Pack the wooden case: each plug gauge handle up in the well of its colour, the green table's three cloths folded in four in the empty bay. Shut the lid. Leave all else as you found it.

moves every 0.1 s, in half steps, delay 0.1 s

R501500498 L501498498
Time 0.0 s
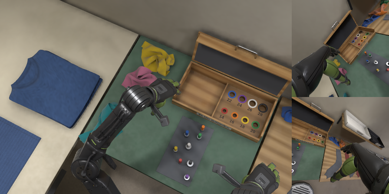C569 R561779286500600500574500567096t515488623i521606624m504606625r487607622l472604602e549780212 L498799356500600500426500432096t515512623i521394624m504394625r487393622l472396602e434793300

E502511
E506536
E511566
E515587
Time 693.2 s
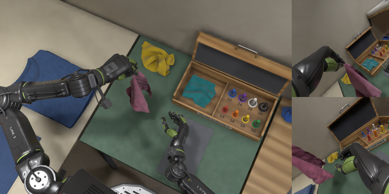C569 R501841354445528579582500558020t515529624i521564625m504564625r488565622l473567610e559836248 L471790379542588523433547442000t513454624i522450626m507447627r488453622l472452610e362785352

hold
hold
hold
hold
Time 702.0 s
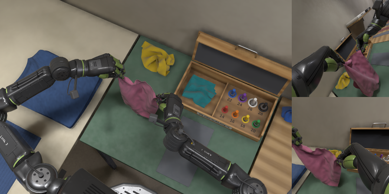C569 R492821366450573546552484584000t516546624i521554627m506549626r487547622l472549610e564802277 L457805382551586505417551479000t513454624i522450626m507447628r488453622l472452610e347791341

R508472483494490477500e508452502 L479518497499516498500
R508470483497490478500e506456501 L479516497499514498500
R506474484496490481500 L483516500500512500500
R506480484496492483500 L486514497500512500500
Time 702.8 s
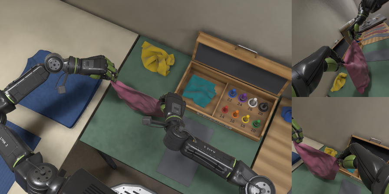C569 R495813360467587535535477591000t517547624i521555627m506548626r487547622l472549610e566787278 L450812383553584494416553492000t513454624i522450626m507447628r488453622l472452610e346794339

R501496497
hold
hold
hold
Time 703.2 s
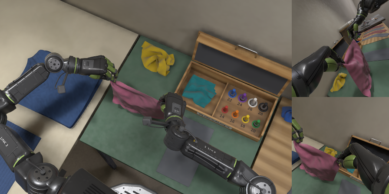C569 R495813360467587535535477591000t517547624i521555627m506548626r487547622l472549610e566786278 L450812383553584494415553494000t513453624i522450626m507447628r488453622l472452610e346794339

hold
L502496496
hold
hold
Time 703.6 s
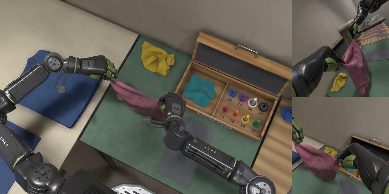C569 R495813360467587535535477591000t517547624i521555627m506549626r487547622l472549610e566786278 L450812383553584494415553493000t513453624i522450626m507447628r488453622l472452610e346794339

hold
hold
hold
hold
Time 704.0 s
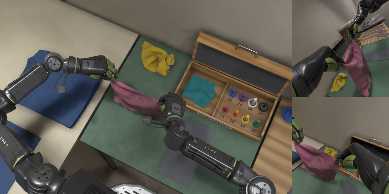C569 R495813360467587535535477591000t517547624i521555627m506549626r487547622l472549610e566786278 L450812383553584494415553494000t513453624i522450626m507447628r488453622l472452610e346794339

hold
hold
hold
hold
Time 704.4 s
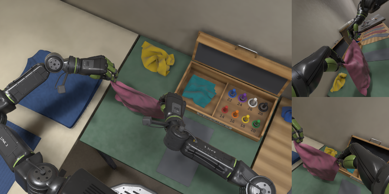C569 R495813360467587535535477591000t517547624i521555627m506549626r487547622l472549610e566786278 L450812383553584494415553494000t513453624i522450626m507447628r488453622l472452610e346794339

hold
hold
hold
hold
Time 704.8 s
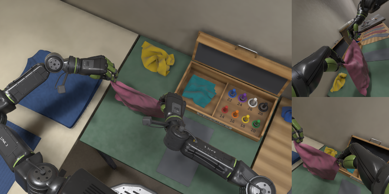C569 R495813360467587535535477591000t517547624i521555627m506549626r487547622l472549610e566786278 L450812383553584494415553494000t513453624i522450626m507447628r488453622l472452610e346794339

hold
hold
hold
hold
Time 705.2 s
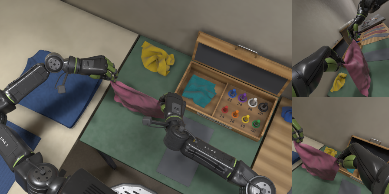C569 R495813360467587535535477591000t517547624i521555627m506549626r487547622l472549610e566786278 L450812383553584494415553494000t513453624i522450626m507447628r488453622l472452610e346794339

hold
hold
hold
hold
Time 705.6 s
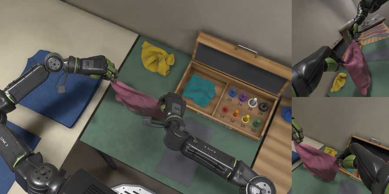C569 R495813360467587535535477591000t517547624i521555627m506549626r487547622l472549610e566786278 L450812383553584494415553494000t513453624i522450626m507447628r488453622l472452610e346794339

hold
hold
hold
hold
hold
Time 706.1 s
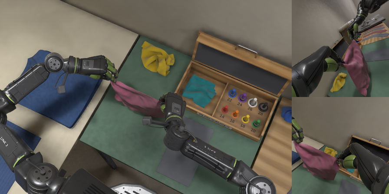C569 R495813360467587535535477591000t517547624i521555627m506549626r487547622l472549610e566786278 L450812383553584494415553494000t513453624i522450626m507447628r488453622l472452610e346794339

hold
hold
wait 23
R504500502 L504500502
R507502507 L506502508
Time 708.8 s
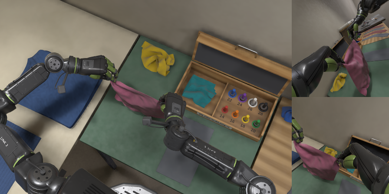C569 R495813360467587535535477591000t517547624i521555627m506549626r487547622l472549610e566786278 L450812383553584494415553494000t513453624i522450626m507447628r488453622l472452610e346794339

R509506513 L507506514
R512508518501500497500 L509508520
R516510523 L511510524500498500500
R516512528 L512510528
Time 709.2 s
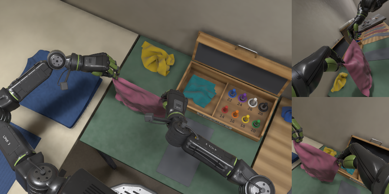C569 R497814363467588535535476591000t517547624i521555627m506549626r487547622l472549610e566787278 L451813386553584494415553494000t513453624i522450626m507447628r488453622l472452610e349796342

R516514528 L512514528
R516518523 L510518525e521506517
R511524512 L506524513
R503530501e498512501 L502530499
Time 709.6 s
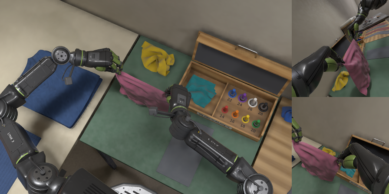C569 R500819370468588535534476591000t517547624i521555627m506548626r487547622l472549610e565790279 L454818393553584494415553493000t513453624i522450626m507447628r488453622l472452610e353798345

R498532489 L497532488
R494528480 L491528480
R489524474 L489520474
R487520470 L489518469501500502500
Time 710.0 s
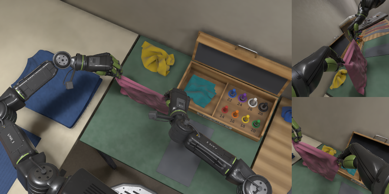C569 R499825368468588535535476591000t517547624i521555627m506548626r487547622l472549610e566793278 L453824391553584494415553493000t513453624i522450626m507447628r488453622l472452610e352800344

R487518467 L486518469
R486516466 L486516469
R486516466 L487514467
R485514467 L486514466
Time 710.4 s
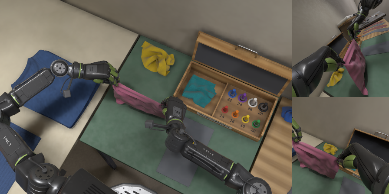C569 R496830361468588536535476591000t517547624i521555627m506548626r487547622l472549610e566797277 L450829385553585495415553493000t513453624i522450626m507447628r488453622l472452610e347799340

R485514467 L486514466
R486514466e501506494 L486512466
R486514466 L486512466
R486512466 L486512466500502500500
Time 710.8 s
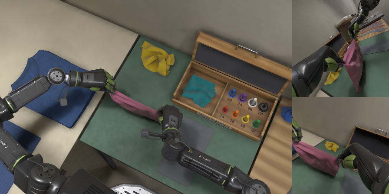C569 R493833355468588536535476591000t517547624i521555627m506548626r487547622l472549610e566800275 L446832378553585495415553492000t513453624i522450626m507447628r488453622l472452610e342797335

R489512469 L489512469
R489510474 L489508474
R491508480 L493506478
R494504485 L494504485
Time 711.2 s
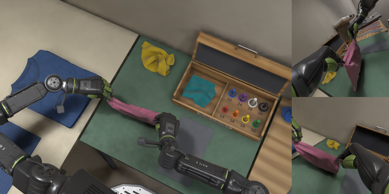C569 R490836349468588536535476591000t517547624i521555627m506548626r487547622l472549610e566802274 L444835372553584494415553493000t513453624i522450626m507447628r488453622l472452610e339795331

R498502489
hold
hold
hold
hold
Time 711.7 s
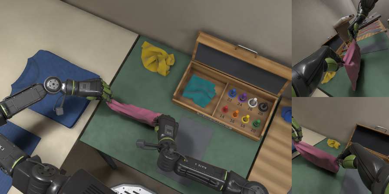C569 R489837348468588535535476591000t517547624i521555627m506548626r487547622l472549610e566803274 L443835371553584494415553493000t513453624i522450626m507447628r488453622l472452610e338794330

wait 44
R498502494 L498502494
R496506491 L497506488
R494512485 L494512485501498502500
R494516480498500501500 L492516481
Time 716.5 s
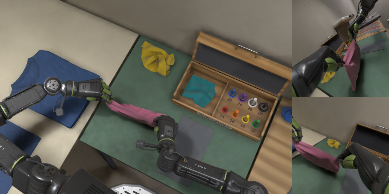C569 R489837347468588535535476591000t517547624i521555627m506548626r487547622l472549610e566804274 L442836370553584494415553493000t513453624i522450626m507447628r488453622l472452610e337794330

R490520475 L490520475500498500500
R487522475498498501500 L489524474502496499500
R487526475e497518495 L488524472
R489526474e497516495 L488524472500498500500
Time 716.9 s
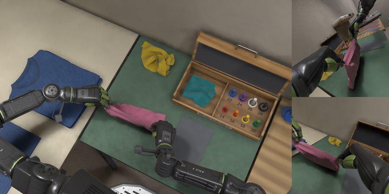C569 R487842343467588534534478591000t517547624i521555627m506548626r487547622l472549610e565808273 L440841366553585496415553491000t513453624i522450626m507447628r488453622l472452610e335791327

R489524474e497518495 L489526474
R489526474e498520494 L490526475500498500500
R491518480 L494518480
R494512485 L496510483
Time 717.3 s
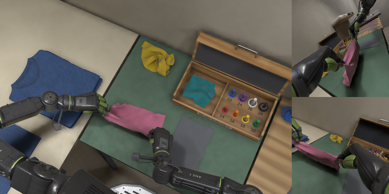C569 R484848337467588534534478591000t517547624i521555627m506548626r487547622l472549610e564812272 L437847361553584497416553489000t513453624i522450626m507447628r488453622l472452610e334789325

R498508489 L497508488
R498508489 L497510488
R497510488e498506494 L497508488e496512491
R494512485e497504492 L496510483502498499500e493512486
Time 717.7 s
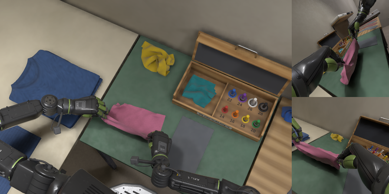C569 R483851335467588534534478591000t517547624i521555627m506548626r487547622l472549610e564815271 L437850358553585497415552489000t513453624i522450626m507447628r488453622l472452610e333790324

R494512485 L492512481502496499500e492514481
R494518485 L491526480e490524478
R495512486 L488524479e489522476
R496504491 L490514482
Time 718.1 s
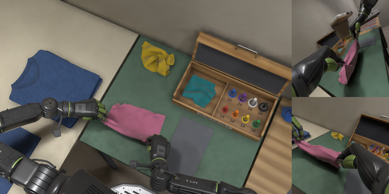C569 R482854333467588534534478591000t517547624i521555627m506548626r487547622l472549610e563817270 L436851356553585497416552489000t513453624i522450626m507447628r488453622l472452610e333791322

R498502494
hold
hold
hold
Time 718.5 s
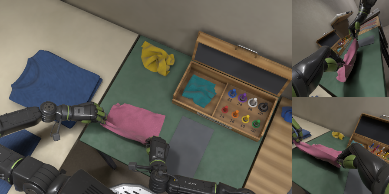C569 R481855331467588534534478591000t517547624i521555627m506548626r487547622l472549610e562818270 L434854354553585498416553488000t513453624i522450626m507447628r488453622l472452610e332793320

hold
R504496502 L501498502
R507496507 L506498505
R512498514499498503500 L510498510500498500500
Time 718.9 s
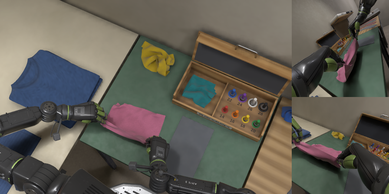C569 R481855332467588534534478591000t517547624i521555627m506548626r487547622l472549610e563818270 L435854355553585498416552488000t513453624i522450626m507447628r488453622l472452610e332793320

R515498519 L512498514
R517498522 L514500517
R518498526502498499500 L516502520e511546502
R519500528 L516504523500502500500e513544505
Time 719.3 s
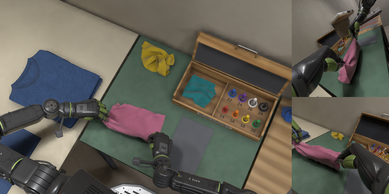C569 R484855336465588533534479592000t517547624i521555627m506548626r487547622l472549610e564816269 L437854358553585498416553487000t513453624i522450626m507447628r488453622l472452610e333799321

R519502528500498500500 L513506523e516538509
R518502529498498501500 L511506524e516532509
R516504528498498501500 L510510522e518534509
R515508529500498500500 L509508523500502500500e517528510
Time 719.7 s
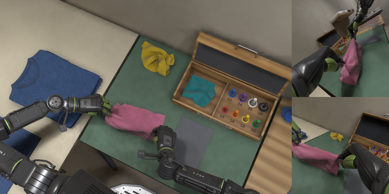C569 R488856343465588532532479592000t517547624i521555627m506548626r487547622l472549610e565813269 L440856364553585497416553488000t513453624i522450626m507447628r488453622l472452610e336807322

R515510529500496500500 L509510523e519526514
R515510529 L511510524500502500500
R514512527500498500500 L510512522
R511514526498496501500 L509514520502502499500
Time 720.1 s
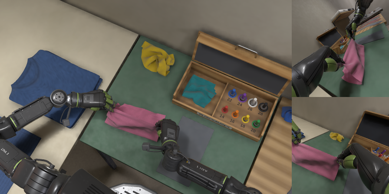C569 R491858350464588531530479593000t517547624i521555627m506548626r487547622l472549610e565812270 L443859369553585496416553489000t513453624i522450626m507447628r488453622l472452610e340813325

R513516525498496501500e498490511 L508516519502502499500
R511520524498496501500 L507518517500504500500
R510522522498496501500 L506520515
R511524519497496499500 L506520515
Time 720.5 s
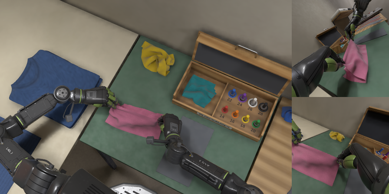C569 R493862356463588529527481594000t517547624i521555627m506548626r487547622l472549610e565811272 L445863374554584495416553491000t513453624i522450626m507447628r488453622l472452610e345819327

R510524518497496499500 L507520514500502500500
R508524519498496501500 L506522513
R509528516498496501500 L505522511
R508526512499496498500 L504520509
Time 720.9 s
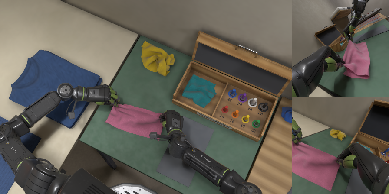C569 R495867360462589526525483595000t517547624i521555627m506548626r487547622l472549610e563812274 L446867377553584494416553492000t513453624i522450626m507447628r488453622l472452610e349824328

R505522507 L505518507
R503516505498498501500 L503514505
R502510503 L501508502
R501502502
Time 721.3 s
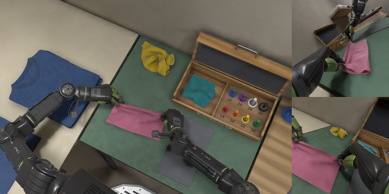C569 R496874363461589523522484596000t517547624i521555627m506548626r487547622l472549610e561813275 L447873380553584494416553492000t513453624i522450626m507447628r488453622l472452610e352828329

hold
hold
hold
R502498499t503529484i498478490m499491494r500502500l500501500 Lt506471484i497518491m498513493r500498500l500498500
R503498501t500510494i499491496m498502498r500507500l498508500 L499496498t504489494i499505497m498503496r499492501l499490501
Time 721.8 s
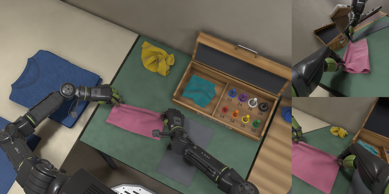C569 R496874364461589523522485596000t517547624i521555627m506548626r487547622l472549610e561814276 L447873380553584494415553492000t513453624i522450626m506447628r488453622l472451610e353828329

R502496503t499488500i500507499m498514501r499517500l499516500 L497494499t503513501i499489500m499491498r499480502l499483501
R503496505t499483501i500511499m500518500r500515500l500518500 L494494499t503521501i499484500m500488499r500485500l500483500
R503496505t499476501i500513498m500518500r501509499l501512500 L496494498t503524501i499482500m500486499l501491499
R503496505t499484501i500509499m500509499r501507500l501507499 L496494498t501515501i499489500m500491500r501495499l501494499
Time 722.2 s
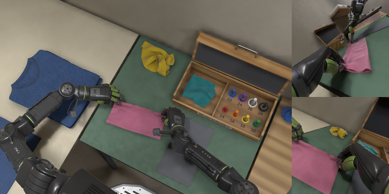C569 R496874365461589523522485596005t516540623i521560626m504559626r487561622l471563610e561813276 L446873380553584494415553492005t514462624i521442625m504441625r487437623l471437610e352827329

R503498505t500493500i500503500m500503500r500505500 L496494498t500504500i500497500m500496500
R503498505t500500501i500499500 L496494498i500501500
R502496503t500502500
R502496503m500499500 L498496497
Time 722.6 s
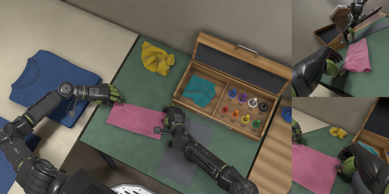C569 R497874367461589523522485596028t515525625i521568625m504568625r488568622l472570609e561813277 L445872381553584494415553492027t515475624i521432625m504432625r488432622l472431609e352827328

R503498501
hold
hold
hold
R503492498e504488502 L493494500
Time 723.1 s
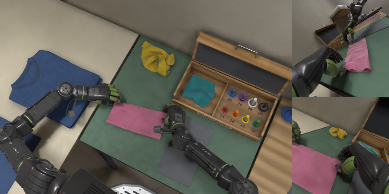C569 R497874367461589523522485596026t515527624i521567625m504567625r487568622l472570609e560812278 L445872380553584494415553492027t515474624i521432625m504432625r488432622l472431609e351827328

R506484498 L485492503
R508476497501496497500 L477490506501502502500
R508472497499492496500 L473486506e491484504
R507468495499490496500 L470480506501502502500e488480503
